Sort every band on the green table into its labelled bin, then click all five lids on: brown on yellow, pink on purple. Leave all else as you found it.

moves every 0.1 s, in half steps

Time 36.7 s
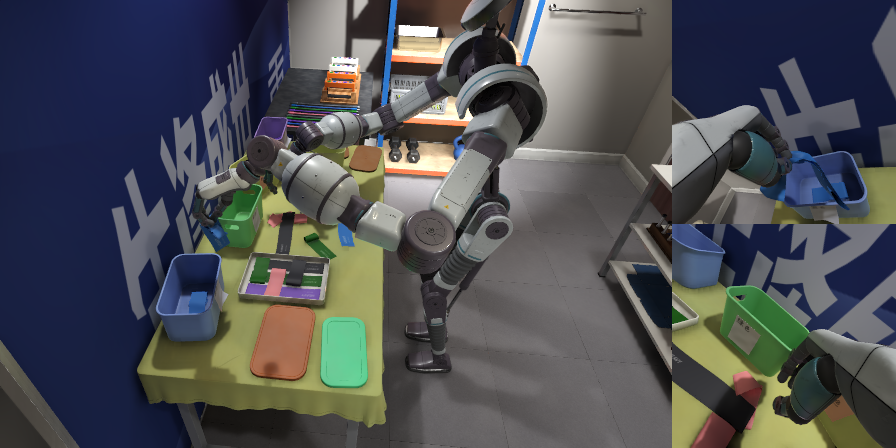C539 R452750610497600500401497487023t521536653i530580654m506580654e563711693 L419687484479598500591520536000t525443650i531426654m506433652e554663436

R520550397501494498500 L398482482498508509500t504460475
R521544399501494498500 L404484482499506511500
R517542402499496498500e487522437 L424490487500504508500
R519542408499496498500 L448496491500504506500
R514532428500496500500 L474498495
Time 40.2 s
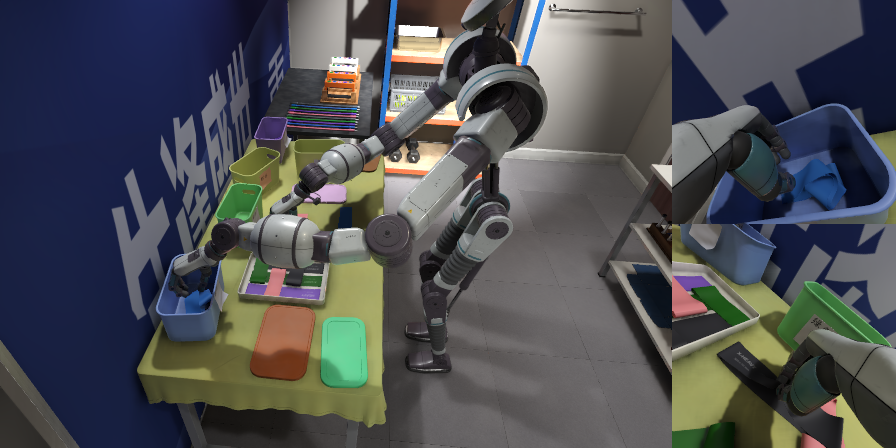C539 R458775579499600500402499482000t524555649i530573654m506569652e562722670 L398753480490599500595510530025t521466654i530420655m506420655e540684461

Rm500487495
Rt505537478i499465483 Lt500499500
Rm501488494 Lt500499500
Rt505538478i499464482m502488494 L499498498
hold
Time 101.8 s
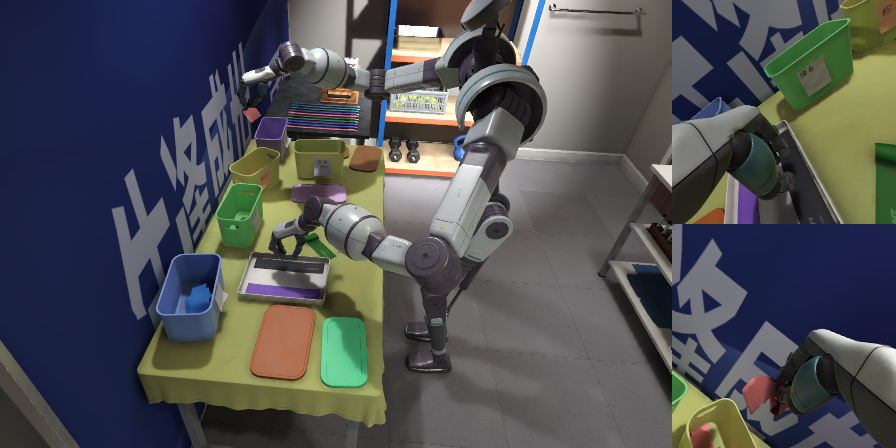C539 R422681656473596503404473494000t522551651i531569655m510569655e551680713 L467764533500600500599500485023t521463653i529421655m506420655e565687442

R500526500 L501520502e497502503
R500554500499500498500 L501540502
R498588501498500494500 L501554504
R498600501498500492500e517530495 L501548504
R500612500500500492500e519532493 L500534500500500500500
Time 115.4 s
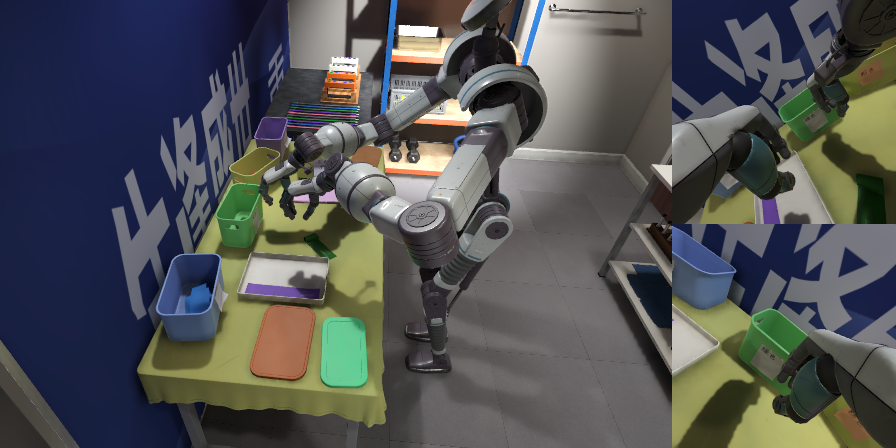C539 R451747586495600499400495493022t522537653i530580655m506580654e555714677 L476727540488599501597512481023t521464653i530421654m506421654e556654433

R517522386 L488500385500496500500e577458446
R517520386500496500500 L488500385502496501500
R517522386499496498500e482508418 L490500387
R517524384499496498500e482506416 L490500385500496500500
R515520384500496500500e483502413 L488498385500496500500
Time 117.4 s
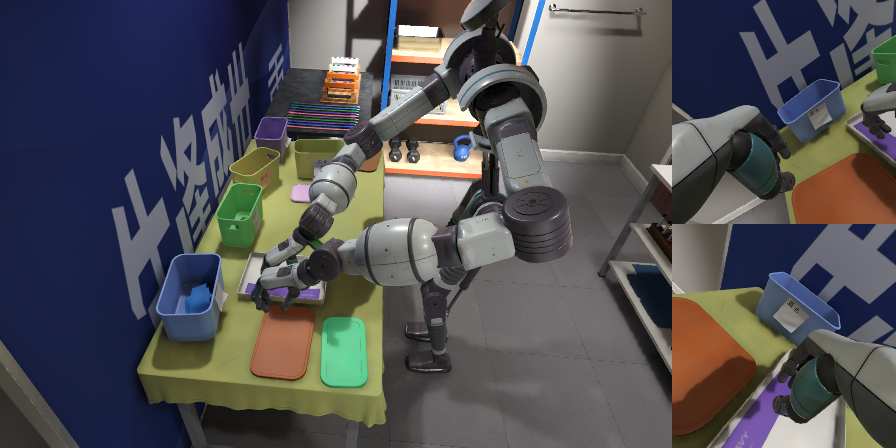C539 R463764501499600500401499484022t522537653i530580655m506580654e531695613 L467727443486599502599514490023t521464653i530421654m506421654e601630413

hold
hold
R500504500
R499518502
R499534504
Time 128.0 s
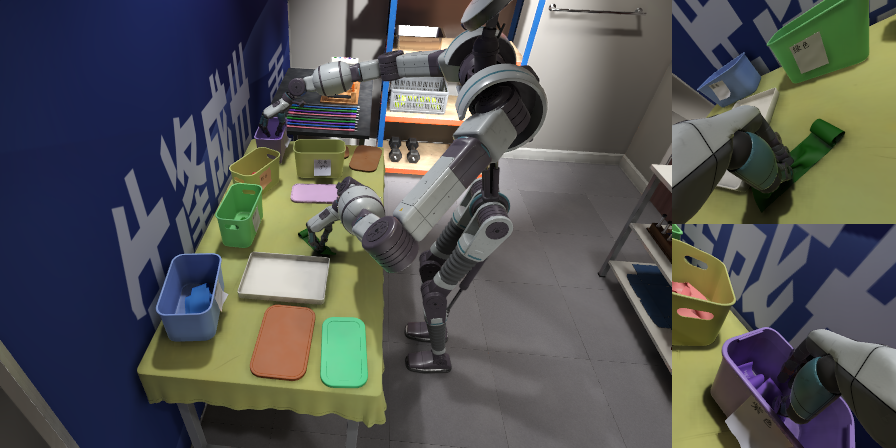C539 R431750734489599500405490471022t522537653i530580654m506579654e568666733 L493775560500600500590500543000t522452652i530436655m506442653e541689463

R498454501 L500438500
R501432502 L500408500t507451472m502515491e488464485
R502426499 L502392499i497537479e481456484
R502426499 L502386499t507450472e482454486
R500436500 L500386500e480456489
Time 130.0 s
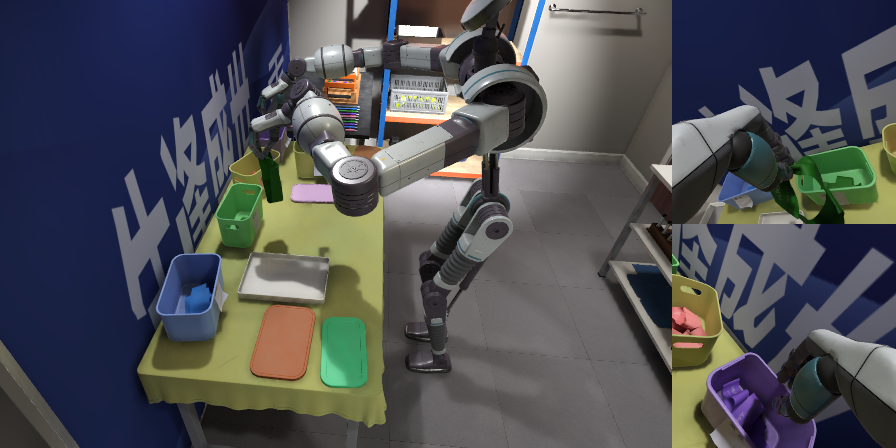C539 R431727734489599501405490471022t522537653i530580654m506579654e571655739 L441687576481598499596518520000t521452653i530437655m506442653e516650472

L399466531501514512500e478484533
L401474531502512514500e478490535
L412484528501510512500e482494534
L431488521503508510500e488496526
L456494512502506506500
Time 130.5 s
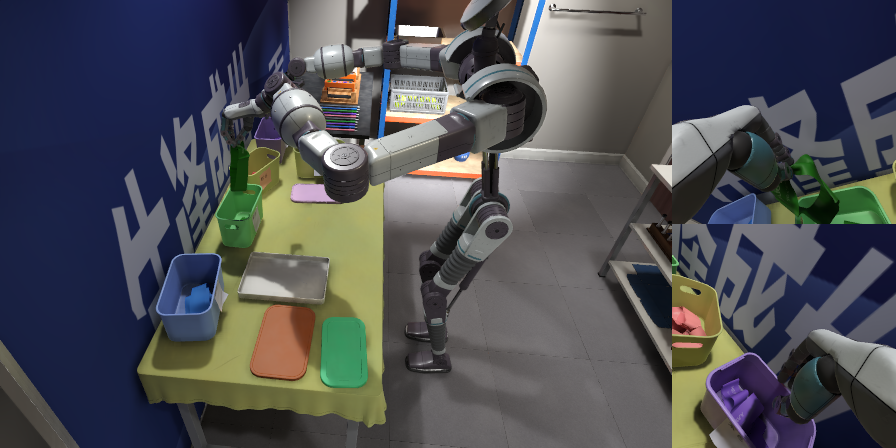C539 R430727734489599501405490471022t522537653i530580654m506579654e571655739 L418681583474597502596526512000t521452653i530437655m506442653e511647481

hold
hold
hold
L500502500501500502500
hold
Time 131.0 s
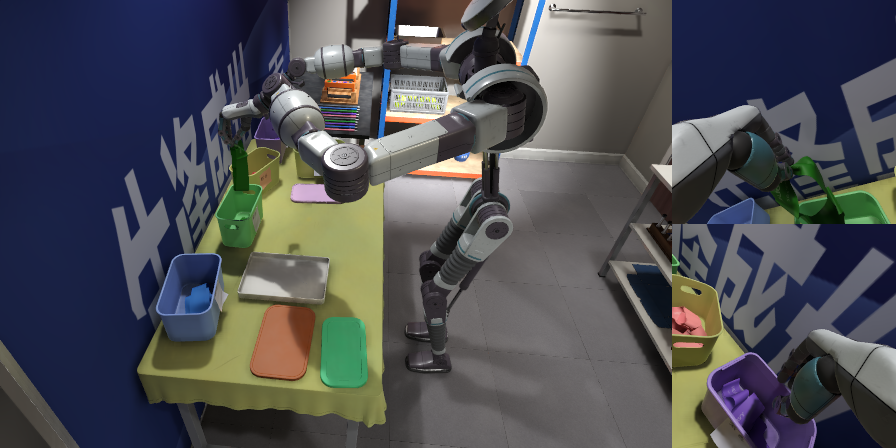C539 R431727734489599501405490471022t522537653i530580654m506579654e571655739 L417681583473596502596527511000t521452653i530437655m506442653e511647482

hold
hold
hold
L500524500
L500552500499500498500
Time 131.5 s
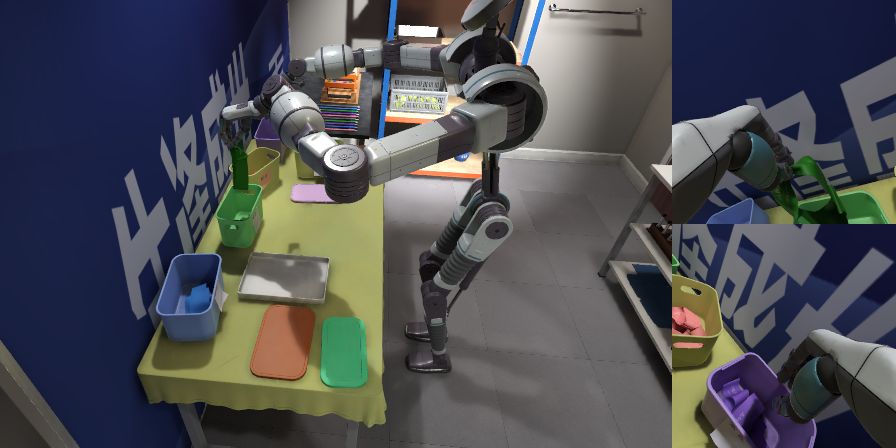C539 R431727734489599501405490471022t522537653i530580654m506579654e571655739 L417684583473596502596527511000t521452653i530437655m506442653e511648482

L500586500500500494500e505536503
L498602501500500492500e505540505
L498612499500500492500e506544509
L500616500498500492500e509548510
L498616501500500494500e509548512
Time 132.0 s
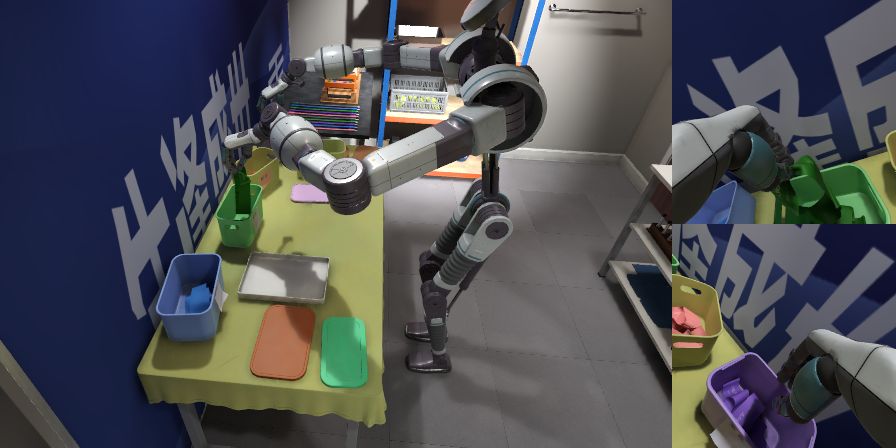C539 R430727734489599501405490471022t522537653i530580654m506579654e571655739 L417711583480598501597520511000t521452653i530437655m506442653e512658484

L501618502500502494500e509548516
L500616500500502492500e509548516
L500614500500500492500e508546521
L500612500500500494500e508546523
L501604502498500494500t507451473i497536480m502514492e508542523
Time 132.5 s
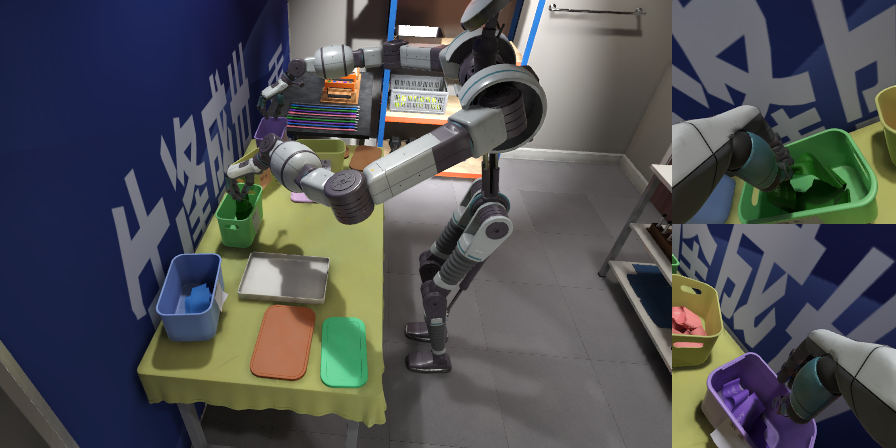C539 R431727734489599501405490471022t522537653i530580654m506579654e571655739 L418741584487599501599513510000t521452653i530437655m506442653e514670489

L498582501499500496500t505463482i498525487m501506495e507532519
L500558500t502489495i499499499m500490500
L500526500500500500500t500508500i499486499m500482501
L502510499t500513501i500484499m501479502
Lt501516502i500484499m501481502
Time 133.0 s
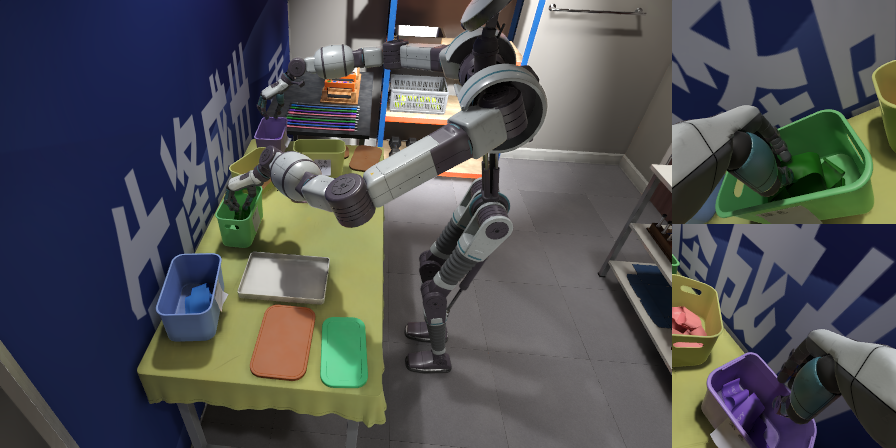C539 R431727734489599501405490471022t522537653i530580654m506579654e571655739 L418751584489599501599511510015t521459653i530423654m506424654e515676493

Lt500509501i500493500m500492501
Lt500502500i500499500m500499500
Lt500499500i500502501
hold
Lt500499500m500501500
L500500500
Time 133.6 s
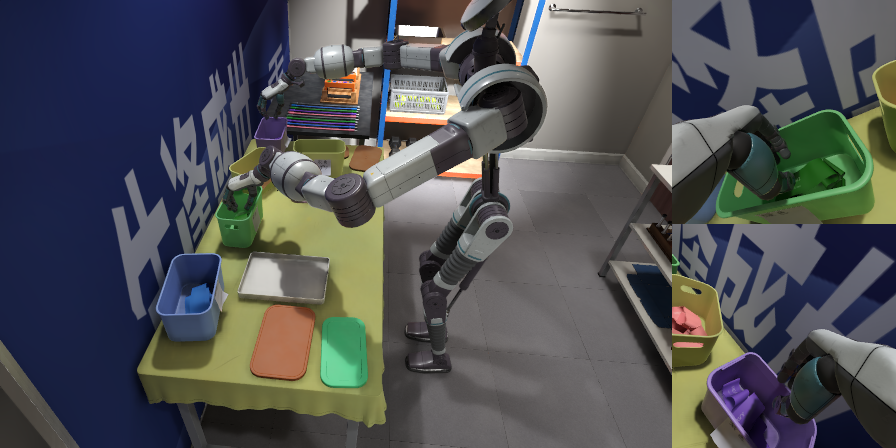C539 R431727734489599501405490471022t522537653i530580654m506579654e571655739 L418751584489599501599511510023t521464653i530421655m506420654e515675492

L500498500
L500484500
L500464500
L500442500
L500430500e490464486
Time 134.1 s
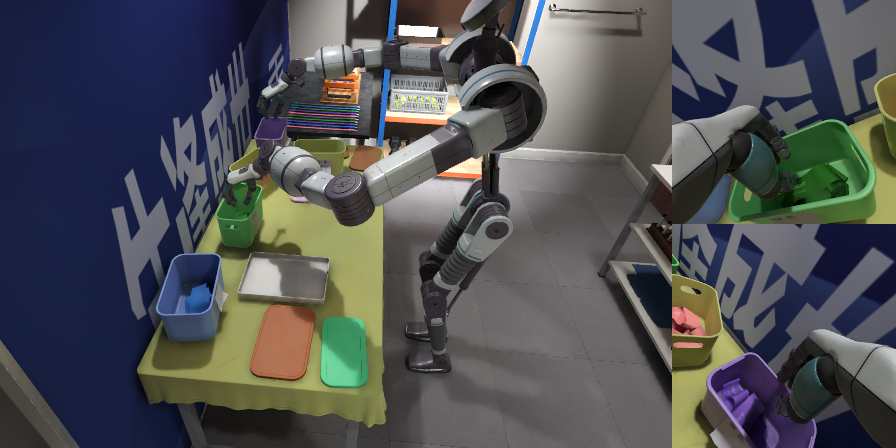C539 R431727734489599500405490471022t522537653i530580654m506579654e571655739 L418743583489599501599511511023t521464653i530421655m506420654e515673491

L500424500e488460487
L500428500e491464488
L500446500e494476491
L500462500e497482495
L500482500
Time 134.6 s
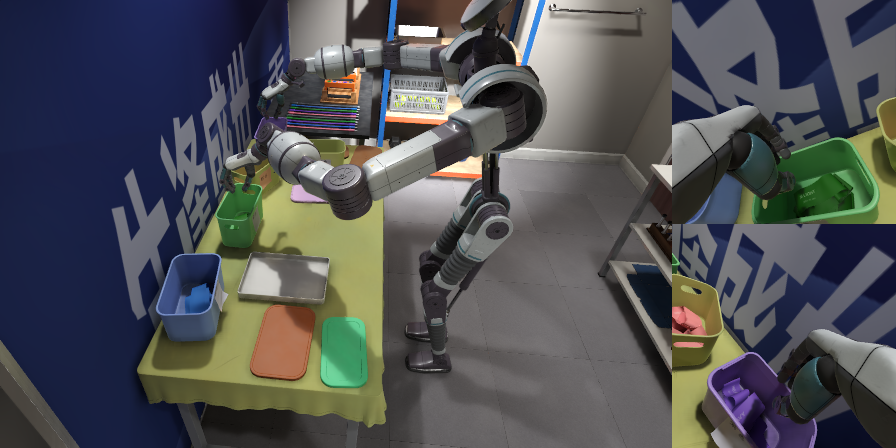C539 R431727734489599500405490471022t522537653i530580654m506579654e571656739 L418728584489599501599511510023t521464653i530421655m506420654e513666488

hold
L500500500
hold
hold
L500500500
Rt500498501i500504501m500501500
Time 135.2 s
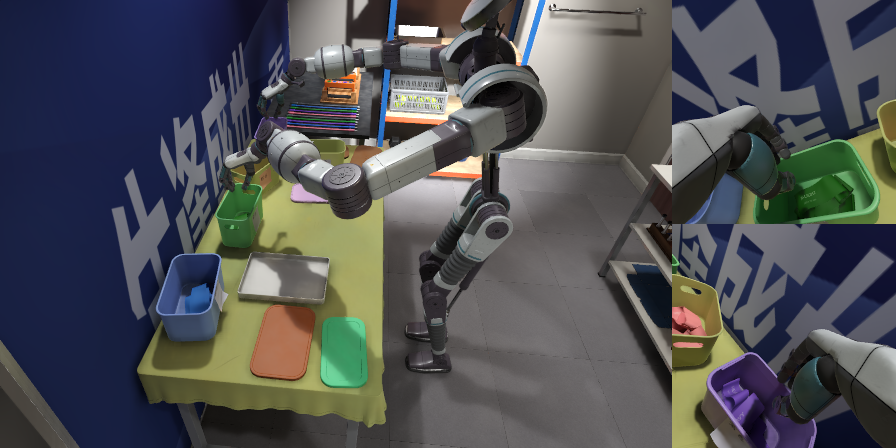C539 R431727734489599501405490471022t522537653i530580654m506579654e571655739 L418728584489599501599511510023t521464653i530421655m506420654e513665488

Rt499479503i500526500m500514501
Rt499450497i500555492m500543497
Rt500431483i500569479m500564487
Rt500440475i500550480m500564477
Rt499463478i500530482m500540480
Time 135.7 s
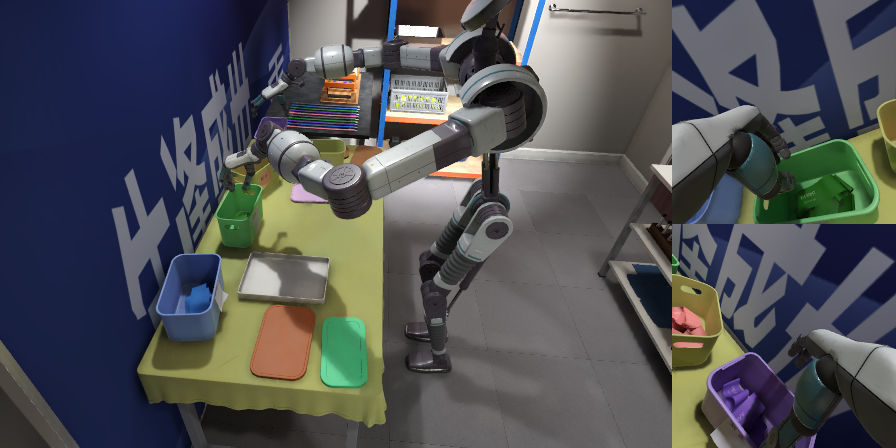C539 R431727734489599500405490471119t521470643i530648640m505640645e571655739 L418728584489599501599511510023t521464653i530421655m506420654e513665488

Rt500486488i500512491m500520487
Rt501496495
hold
R512502499500502500500t500503502i500495504m500496504
R532506498500504500500t500506507i500492508m500492508
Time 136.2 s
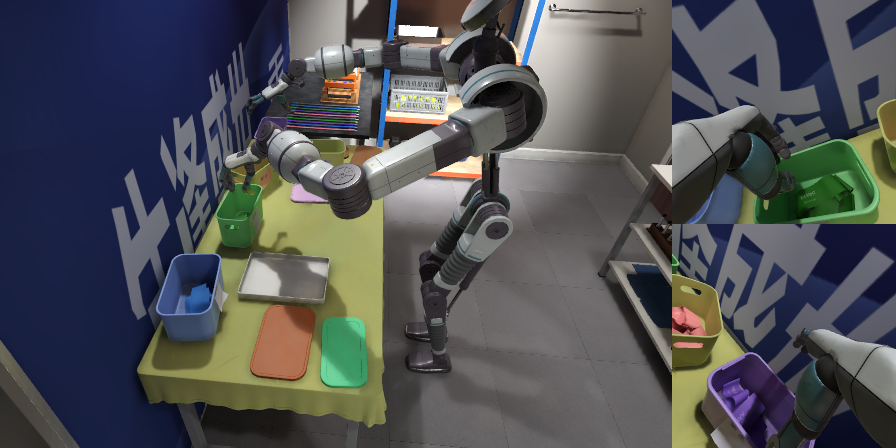C539 R431727734489599501405490471119t521457631i530659631m505660632e572655739 L418728584489599501599511511023t521464653i530421655m506420654e513665488

R561514496499508498500t500510509i500489510m500489510
R586518496499510498500t500511509i500489510m500488510e577476541
R602522494499512498500t500511508i500488509m500488509
R608522492499514498500t500509506i500494504m500495504
R610528491497514497500t500506504i500495503m500496503
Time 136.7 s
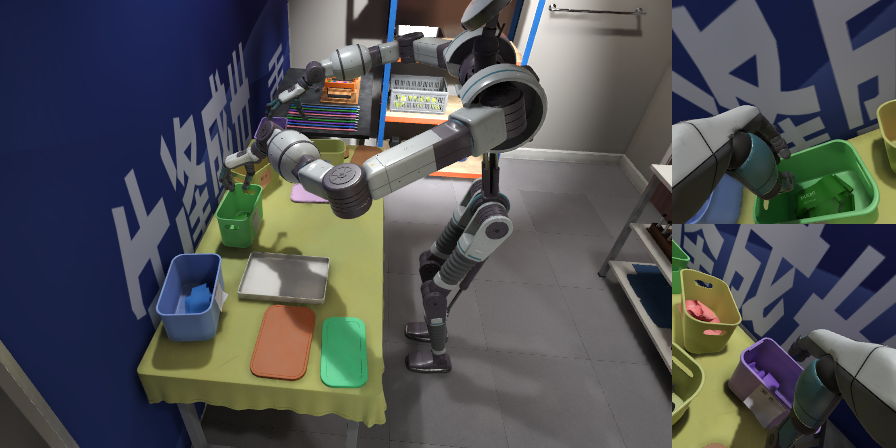C539 R452732732490600502402491481119t521472644i530643645m505643647e591650749 L418728584489599501599511510023t521464653i530421655m506420654e513665488

R608530492497514497500t500502502m500499500
R606530492497512497500t500500499i500492503m500495501
R606532492497512497500t500493495i500499501m500499501
R604534495499514498500t500497497
R604538493499514498500t500502501
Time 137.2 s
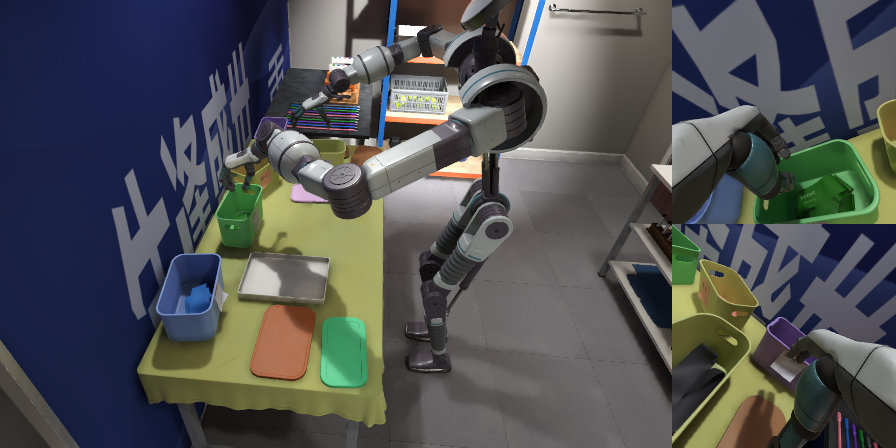C539 R480740731492600502401492493119t521470642i530640647m505641648e613644755 L418728584489599501599511510023t521464653i530421655m506420654e513665488

R604540493497514497500t500510504i500497501m500498500
R604542495497514497500t500520507i500488504m500493501
R602544495497514497500t500500501i500501500m501500500
R602546494499512496500t500501501i500500501m500499501
R600546494499512496500t500491497i500508497m500504499
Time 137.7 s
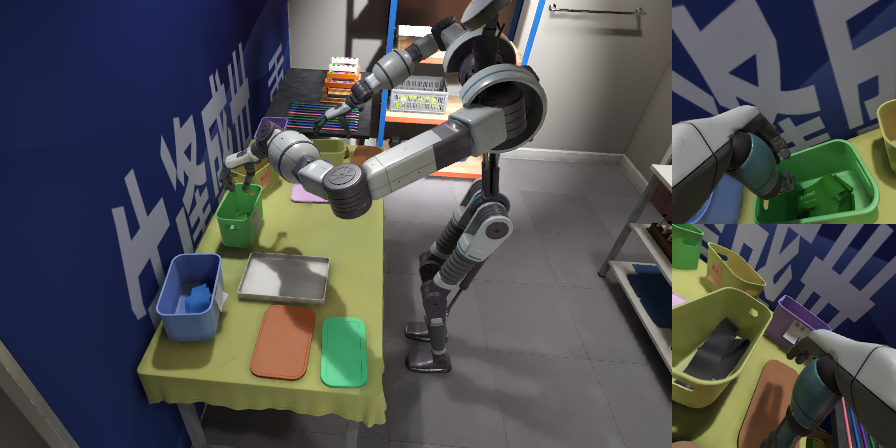C539 R507750729494600502400494505119t521480647i530638649m506639649e628637756 L418728584489599501599511510023t521464653i530421655m506420654e513665488

R600544494498514499500i500503498
R602546494498514499500
R602546495497514497500m500501500
R598544495499514496500
R594542496499514498500
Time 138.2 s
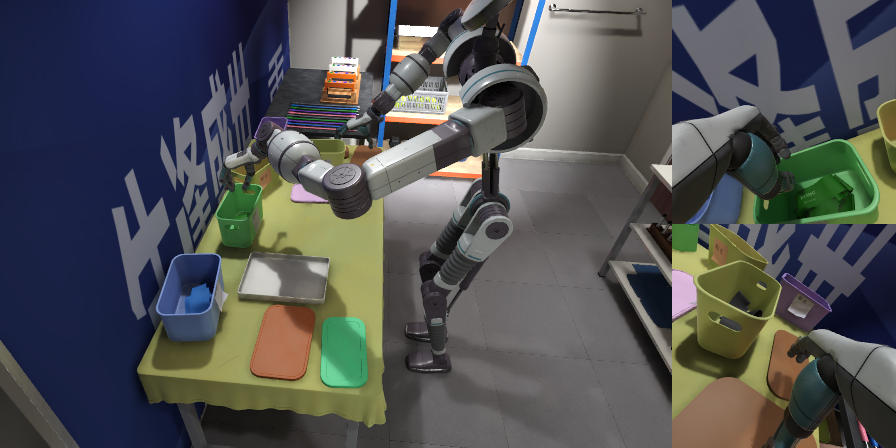C539 R532762728496600501402496518119t521476645i530640647m506641648e637630756 L418728584489599501599511510023t521464653i530421655m506420654e513665488

R581538495499510498500
R561528496498508499500
R535516499
R515508500499502498500
hold
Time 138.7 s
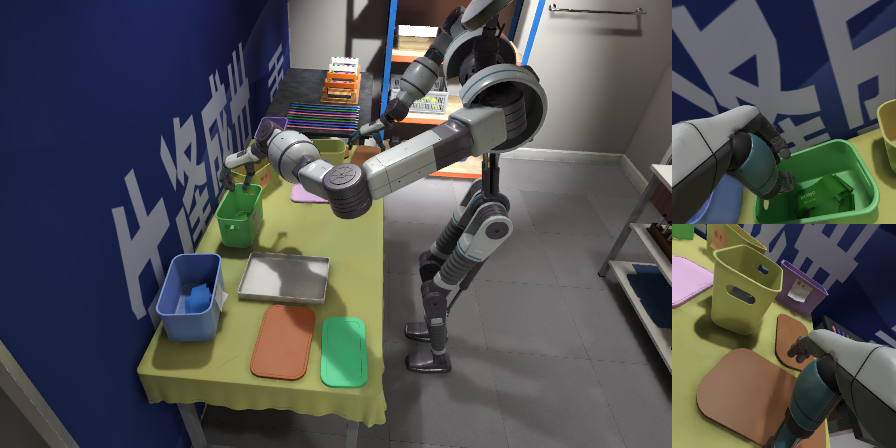C539 R546768727497600500403497524119t521476645i530640647m506641648e639627756 L418728584489599501599511510023t521464653i530421655m506420654e513665488

hold
hold
R500518500
R500536500
R502544499
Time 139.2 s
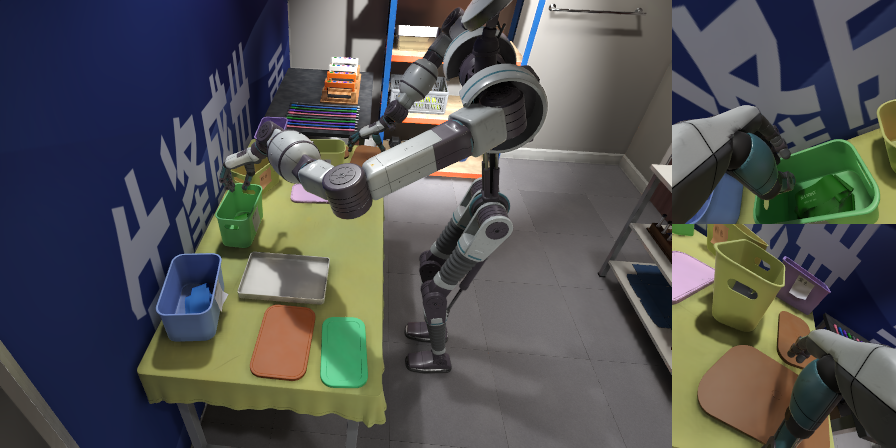C539 R546771727497600500403497524119t521476645i530640647m506641648e638630756 L418728583489599501599511511023t521464653i530421655m506420654e513665488

R500538500t500501501i500500501m500498501
R500524500t500504503i500496503m500495503
R499512498m500495503
R502506499t500504502i500493504m500495503
Rt500504502i500492504m500495503
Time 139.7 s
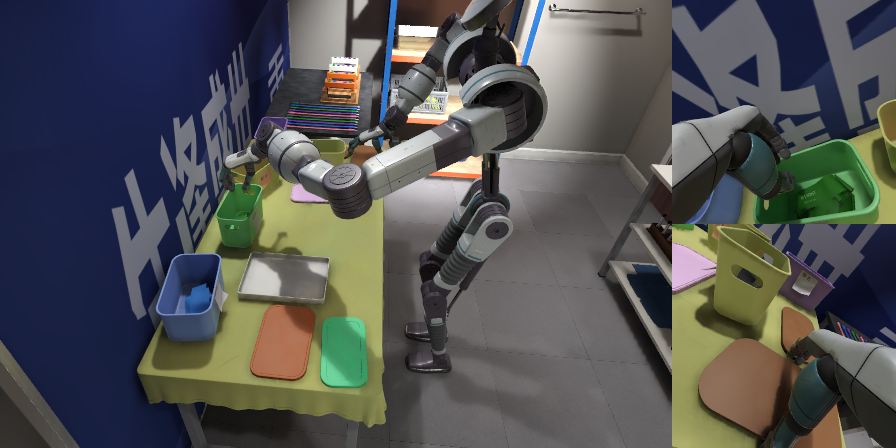C539 R546776727496600500403496524119t521479648i529641648m506636651e636634756 L418728583489599501599511511023t521464653i530421655m506420654e513665488

Rt501504502i500491504
hold
Rt501502500i500494503m500499500
Rt500505501i500492503m500499500
R503506503499502496500t500508502i500490503m500497500
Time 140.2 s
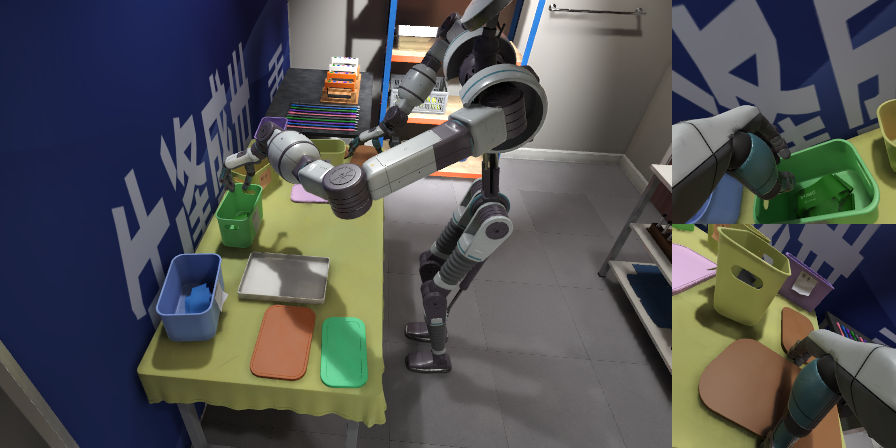C539 R546776727496600500403496524119t521480648i529639650m506634653e636634756 L418728583489599501599511510023t521464653i530421655m506420654e513665488

R507504511499508496500t500509502
R514502523499516496500t500508503i500490504m500495501
R521502534501526496500m500494501
R526502543501532498500t498506502
R532502549499536498500t499507502
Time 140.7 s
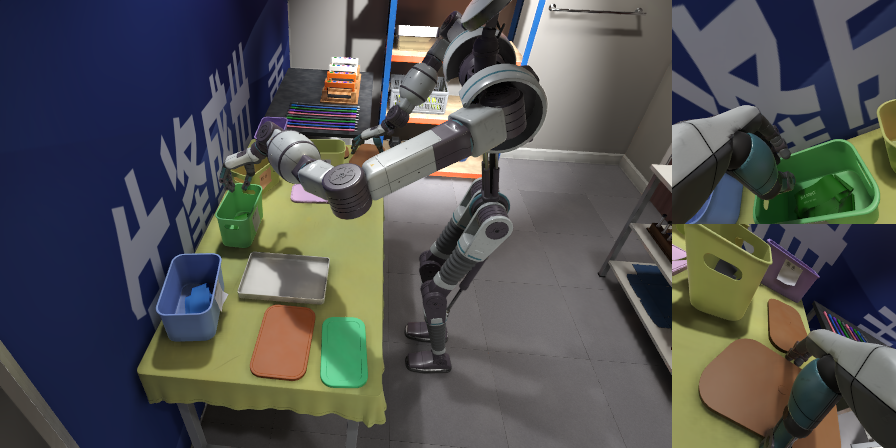C539 R549776732496600501408496539119t521482649i530633652m506634653e637632756 L418728584489599501599511510023t521464653i530421655m506420654e513665488

R534502557499538498500i500495501
R534502559499540498500
R534504559499540498500
R533502553499538498500
R529502546501534498500
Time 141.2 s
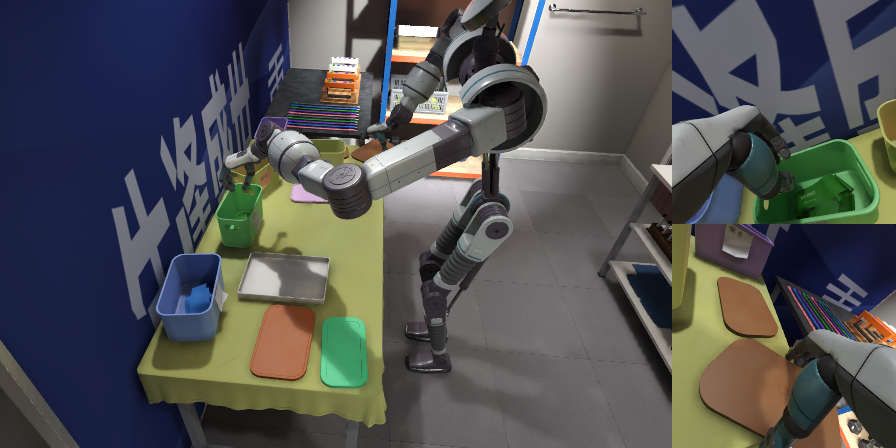C539 R557776746496600501425496567119t521483650i530634651m506634652e639629756 L418728584489599501599511510023t521464653i530421655m506420654e513665488

R522502536501528496500
R515502525499520498500t499504501i500496502m500495501
R508502514499510498500t500501500i500498500m500498500
Rt500499500i500500499m500502500
R502502499t500499499i500501499m500503499
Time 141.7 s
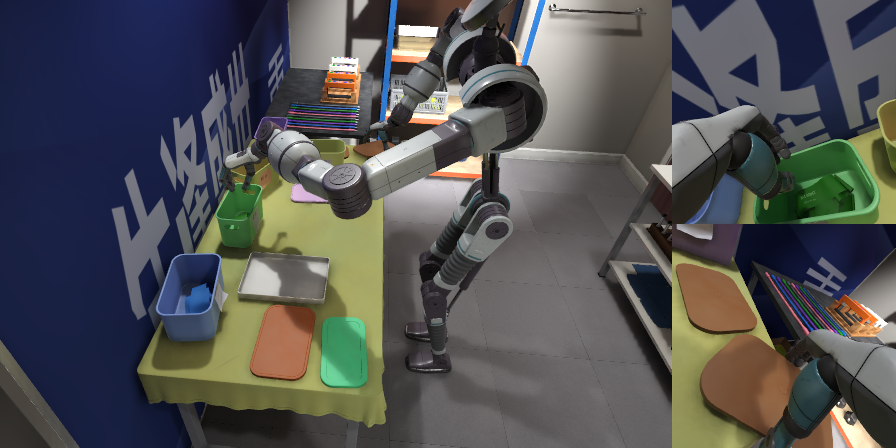C539 R560776752497600502436497577119t521483650i531634651m506633652e639629756 L418728584489599501599511510023t521464653i530421655m506420654e513665488

Rt500499499m500503499
Rt500499499i500501500m500502499
Rt500496498i500503498m500504498
Rt500493496i499507495m500506496
hold
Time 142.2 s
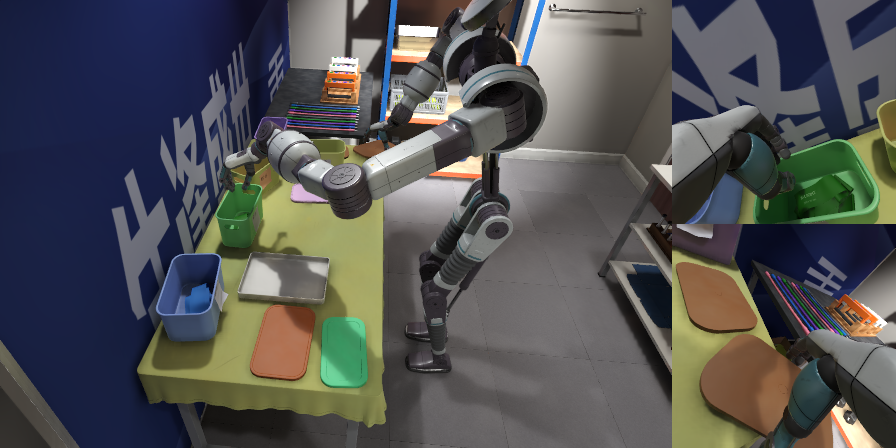C539 R560776752498600502436497577119t521479647i530638648m506639650e639629756 L418728584489599501599511510023t521464653i530421655m506420654e513665488

Ri499503498
hold
R502500501i500499501
R503500503
hold
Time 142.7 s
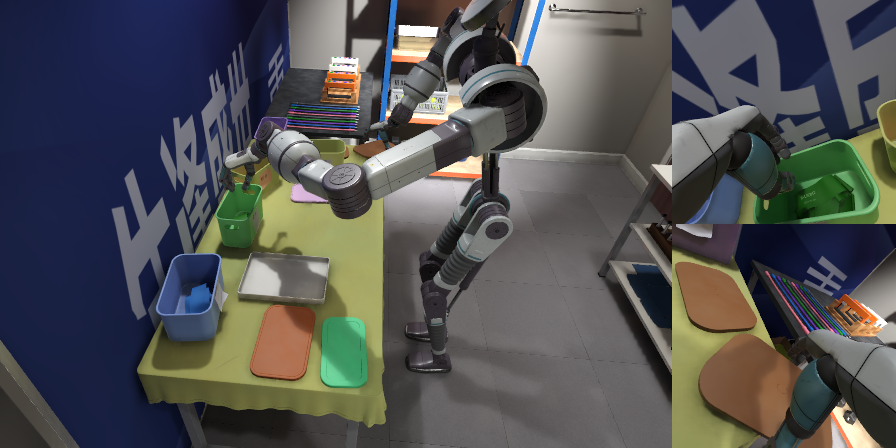C539 R561776752498600502436497577119t521475645i530641647m506642648e639628756 L418728584489599501599511510023t521464653i530421655m506420654e513665488

hold
hold
R503510505493500506500
R505518509487500512500
R506518507488500509500
R503510503
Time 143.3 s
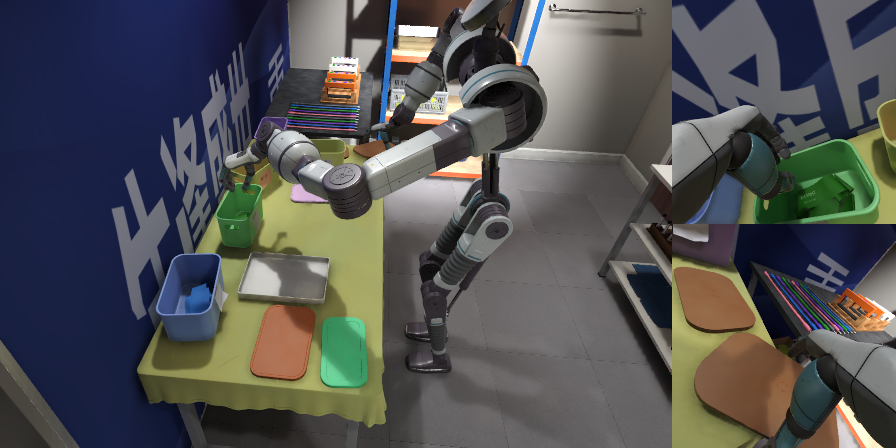C539 R561779753493600496436499577119t521475645i530641647m506642648e639628756 L418728584489599501599511510023t521464653i530421655m506420654e513665488

R500504500
Rt500501501i500499501m500498501
R498500499t500504503i500495503m500494503
R497500497t500508505i500492505m500491505
Rt500510506i500489506m500489506
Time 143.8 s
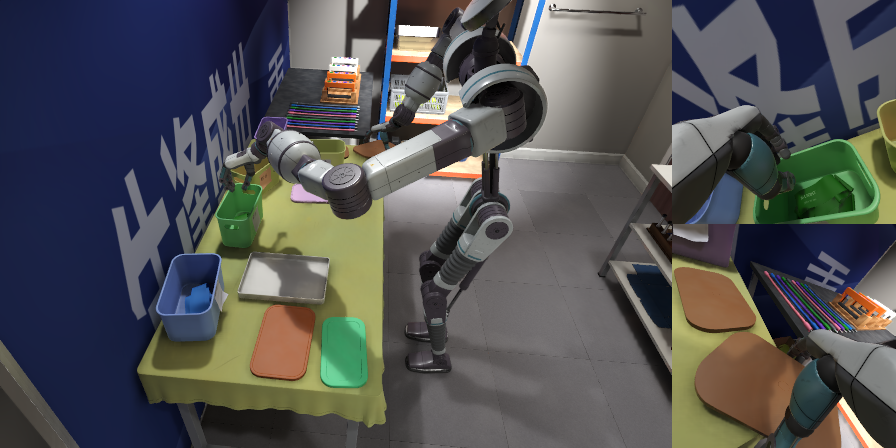C539 R561779753492600495436499577119t521478647i530637649m506637650e639629756 L418728584489599501599511511023t521464653i530421655m506420654e513665488

Rt500509505i500494504m500499501
Rt501503500i500497500m500501499
Rt501510501i500494501m500500498
Rt501513502i500491502m500496500
hold
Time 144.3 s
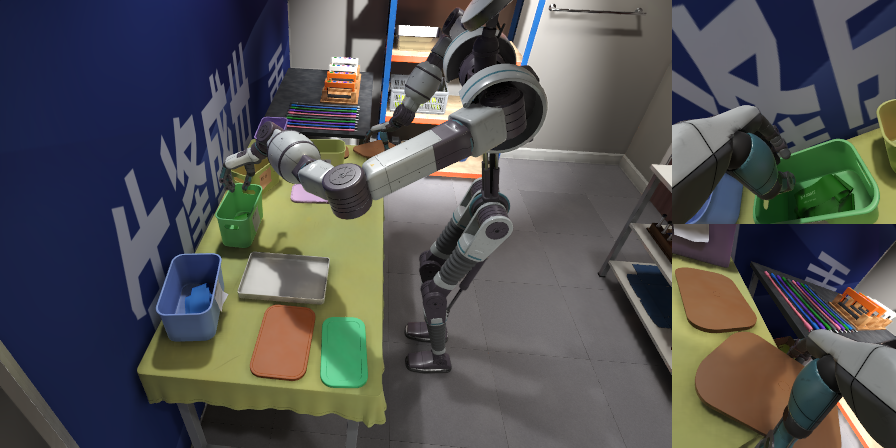C539 R561779753492600495436499577119t522483649i530636650m506636651e639629756 L418728584489599501599511510023t521464653i530421655m506420654e513665488

R500498500t499510503i500489504m500494502
R500488500
R498480499
R486478487
R472484472500498500500
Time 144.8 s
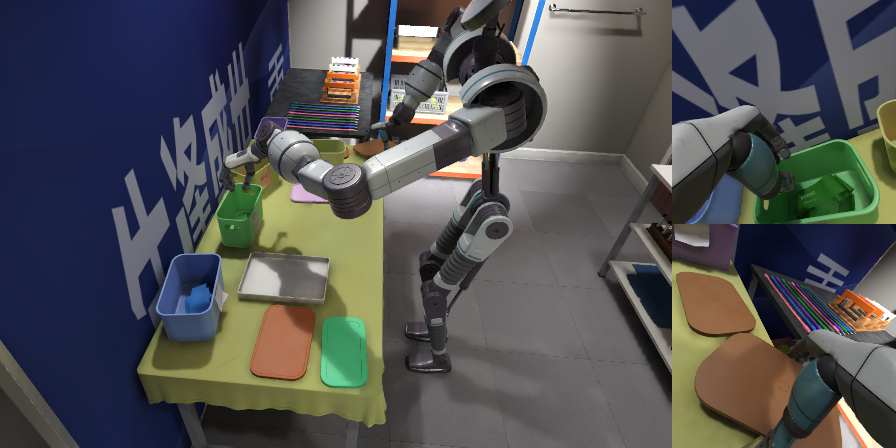C539 R560776752492600495436499577119t521482649i530635651m506634652e640627756 L418728584489599501599511510023t521464653i530421655m506420654e513665488

R448490452499496498500
R433490437499494498500
R433466435501492498500
R445434448502492499500
R467402469502492499500
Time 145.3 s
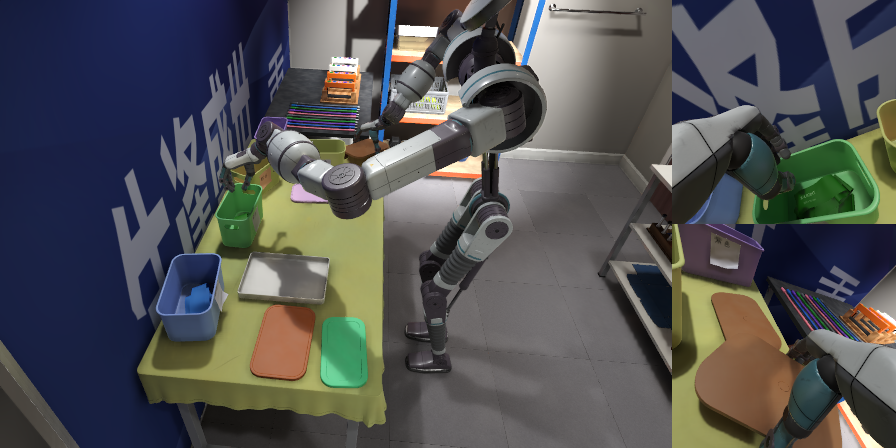C539 R545768738494600496432499573119t521482649i530635651m506635652e637630756 L417728584489599501599511510023t521464653i530421655m506420654e513665488

R489388489500492500500
R495382495499492498500e549428491
R488384493499492498500e549438489
R465394478501492498500
R443410466502492499500
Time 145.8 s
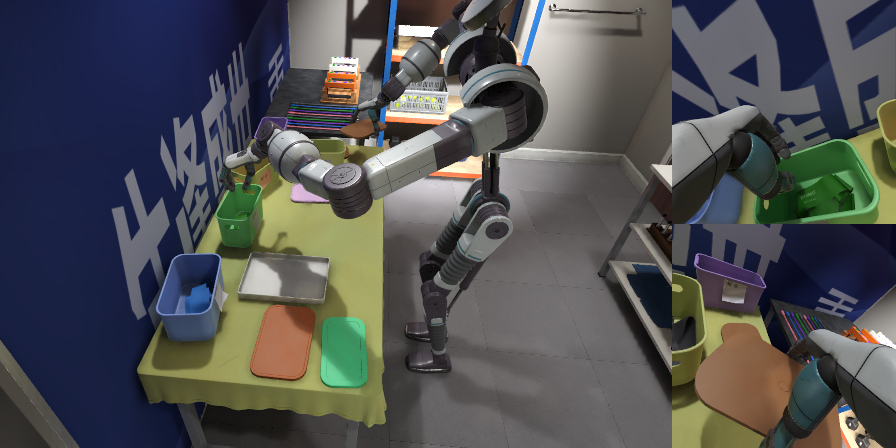C539 R541739735495600497427499568119t521482649i530635651m506635652e647615755 L418727584489599501599511510023t521464653i530421655m506420654e513665488

R423436450501492498500
R408458442499492498500
R401478438499492498500
R398492436502492499500
R400498436502492499500
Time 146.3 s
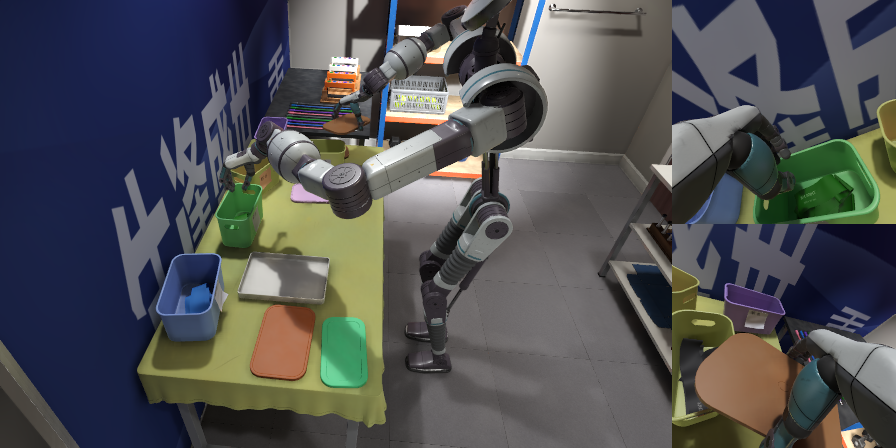C539 R519729720497600497422500563119t521482649i530635651m506635652e634629757 L418728584489599501599511511023t521464653i530421655m506420654e513665488

R400500436502494499500
R399500434502494499500
R399502434502494499500
R399504434502492499500e401572477
R400502436502492501500
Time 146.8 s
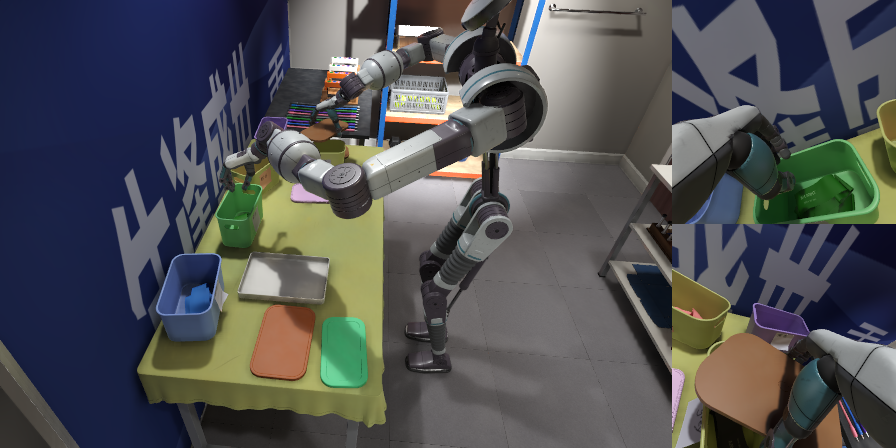C539 R493730704499600498419500558119t521482649i530635651m506635652e609651753 L418728584489599501599511511023t521464653i530421655m506420654e513665488

R399504434502494501500
R399506434500494500500
R400508436502494499500
R402508437502492501500e404542449
R404508437502492501500e407534448
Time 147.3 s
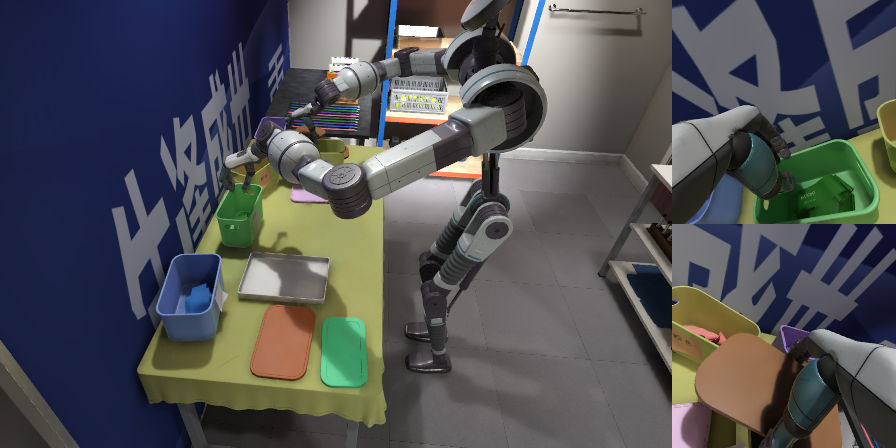C539 R467732687500600499415500553119t521482649i530635651m506635652e583665742 L418728584489599501599511511023t521464653i530421655m506420654e513665488

R410506441e415528446
R429506453500496500500
R451504470501496502500
R477504485
hold
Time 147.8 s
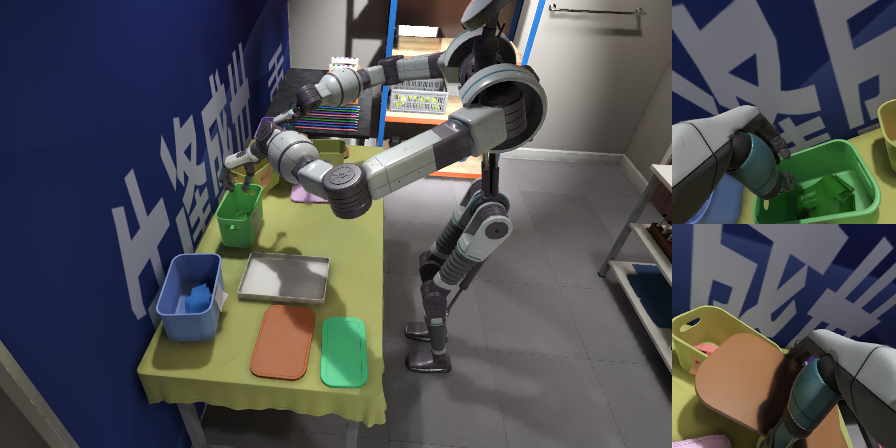C539 R451733676500600500413500550119t521482649i530635651m506635652e568671731 L418728583489599501599511511023t521464653i530421655m506420654e513665488

R501498502
R501498502
R498500499
R483502490502500499500
R466504480
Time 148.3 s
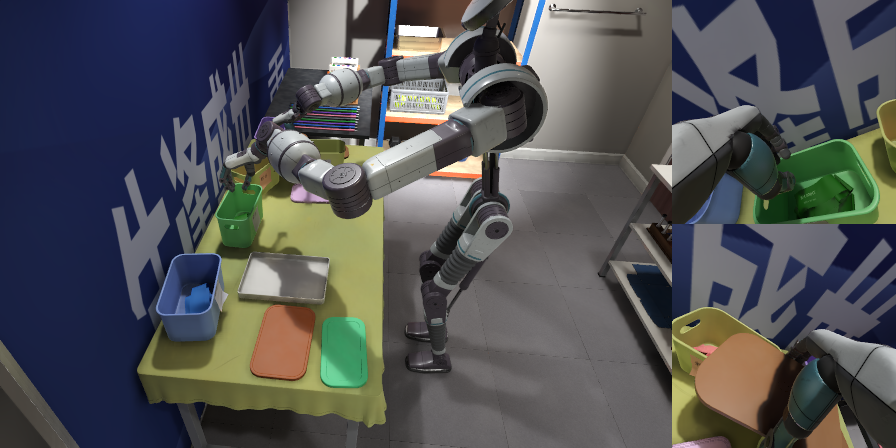C539 R450733676500600500413500550119t521482649i530635651m506635652e567671731 L418728584489599501599511510023t521464653i530421655m506420654e513665488

R448506466501500498500
R433508458503500495500
R421508451503500495500e422508434
R418510449503500497500e421504430
R421512453503500497500t500510502i499490503e429504428
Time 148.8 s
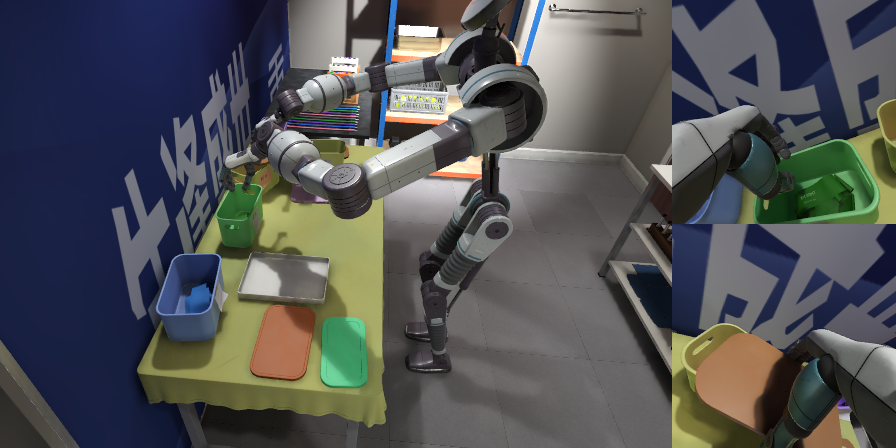C539 R433735666504600502413502550119t521482649i530635651m506635652e551674716 L418728584489599501599511511023t521464653i530421655m506420654e513665488

R428516457503500497500e438506430
R446516467e453504442
R465522476502500499500
R481518491t499508502i499488504m501493501
R493516498
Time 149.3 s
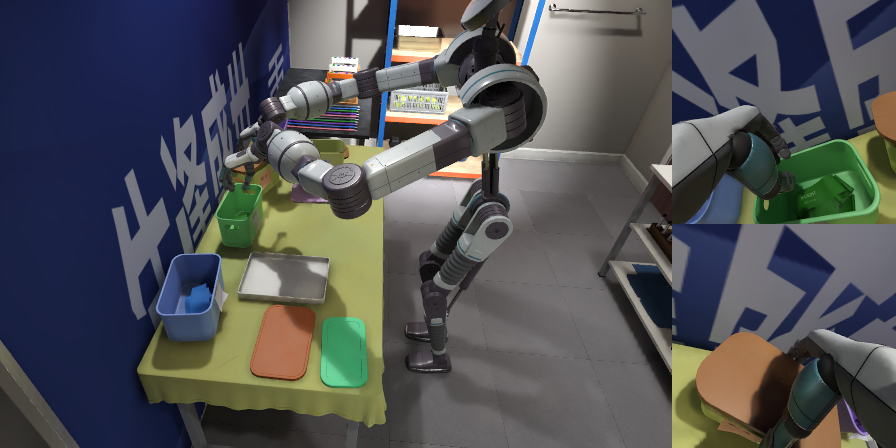C539 R420740658506600503413504550119t522483650i530636650m506635652e540675703 L418728584489599501599511511023t521464653i530421655m506420654e513665488

R501518502
R500514500
R504508501
R511504501
R516502504502500499500
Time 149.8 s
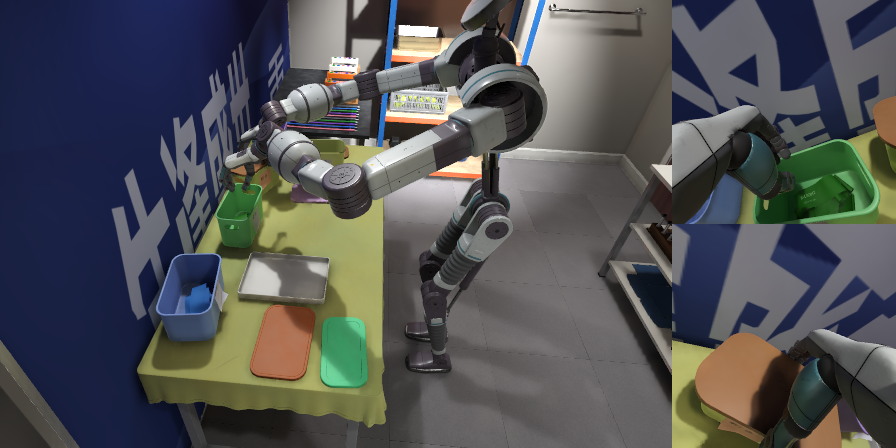C539 R421743658506600503413503550119t522482649i529635651m506634652e541676703 L418728584489599501599511510023t521464653i530421655m506420654e513665488

R516502504
R511502503502500501500
R509504502503500505500
R504508501504500507500
R502510499503500510500
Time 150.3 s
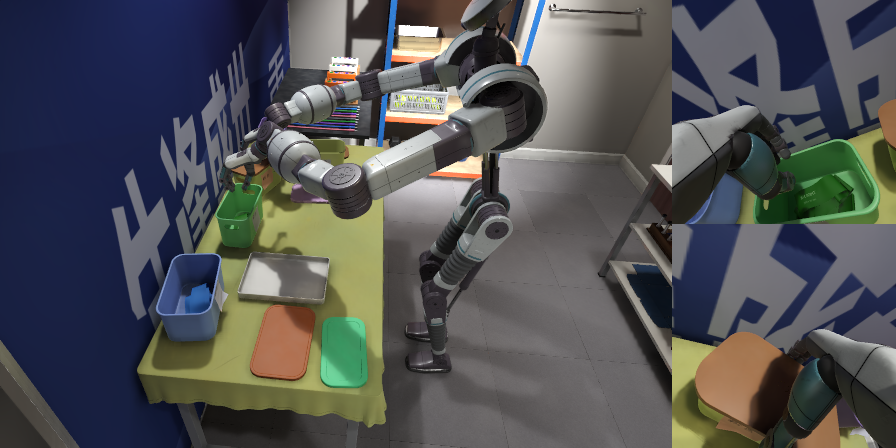C539 R424744659503600506413499550119t522482649i529635651m507634652e543677705 L418728584489599501599511510023t521464653i530421655m506420654e513665488

R499508498500500506500
R500508500497500505500
hold
R500506500498500501500t499509502i500490503
hold
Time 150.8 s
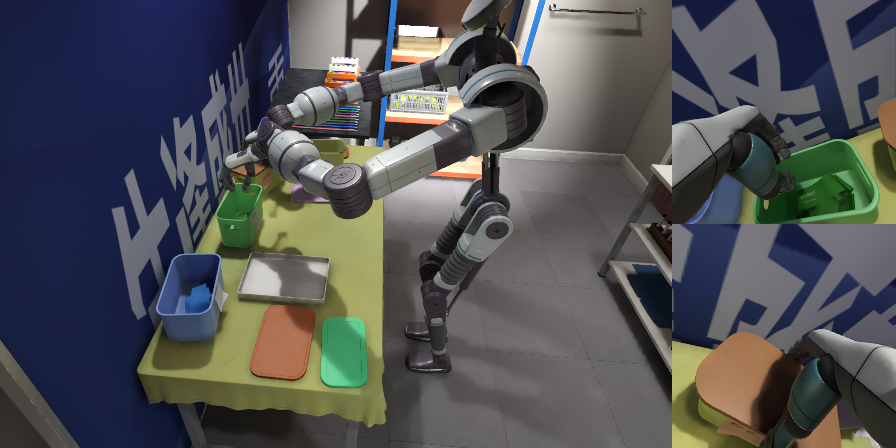C539 R424744659499600505413496550119t521482649i529635651m507634652e544679706 L418728584489599501599511510023t521464653i530421655m506420654e513665488

hold
R500510500t499513503i500487504m500493502
R500514500t499525504i500479505m500489502
R500522500t499531505i500475506m500486502
R500530500t500533505i499474506m500485502
R499536502
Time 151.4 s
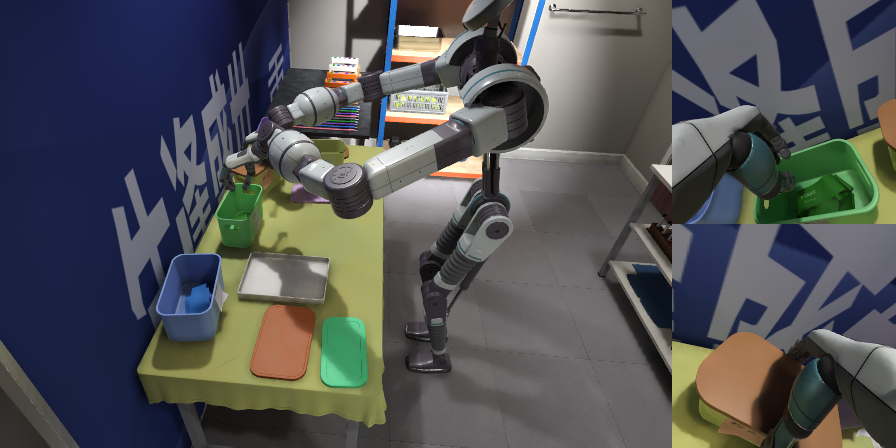C539 R424745659498600505414496550119t520483649i530635651m506634652e545679706 L418728583489599501599511510023t521464653i530421655m506420654e513665488

R499542502t502535505m500486502e499508496
R499544502
R499544502
hold
R497536505
